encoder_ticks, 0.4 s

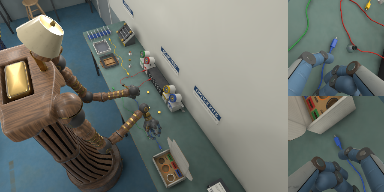R joints 44 9 -61 102 -30 -108 -93, 595 -315 96, 12 -58 -80, -15 79 -60, 0, tips 0 19 148, 20 0 179, 0 -24 109, -20 0 179. L joints -6 9 -19 97 -35 -109 -91, 602 203 95, 15 57 -81, 20 78 59, 0, tips 0 -19 150, 20 0 179, 0 24 109, -20 0 179. Torso joints 530. Base. Camera 198 -962 1688, 25 54 -80, 90 -43 -2
2549,2156,1349,3204,1710,824,991,0,0,19,148,20,0,179,0,-24,109,-20,0,179,1975,2151,1837,3152,1649,809,1018,0,0,-19,150,20,0,179,0,24,109,-20,0,179,530,0,0,2048

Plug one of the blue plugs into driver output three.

2502,2187,1384,3139,1744,781,1123,0,0,24,143,20,0,179,0,-26,113,-20,0,179,1966,2182,1859,3079,1666,766,1150,0,0,-24,144,19,0,178,0,26,113,-20,0,179,530,0,0,2048
